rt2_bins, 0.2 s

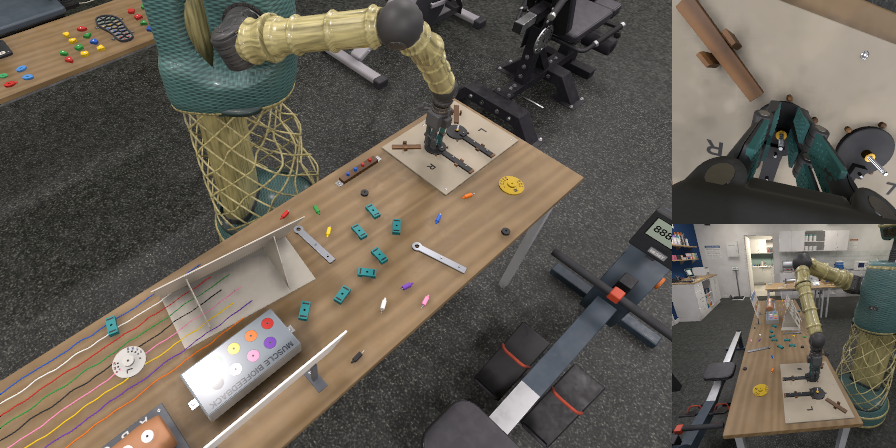R 722 -93 36, 0 0 -100, 66 75 0, 21. Base. Camera 532 -1453 1232, -8 61 -79, 99 14 0

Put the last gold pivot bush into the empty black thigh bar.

0 128 128 128 128 128 128 204 128 128 128
